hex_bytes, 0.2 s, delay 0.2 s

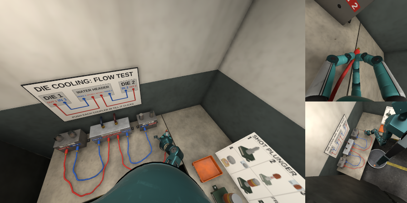R 113 796 373, 15 50 85, 89 -44 10, 5, tips 0 -12 152, 5 3 149, -12 7 152. Base. Camera 852, 0 73 68, 100 0 0

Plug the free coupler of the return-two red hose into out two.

8D76D383B93B8F0739FFF800800800800800800800800800800800800
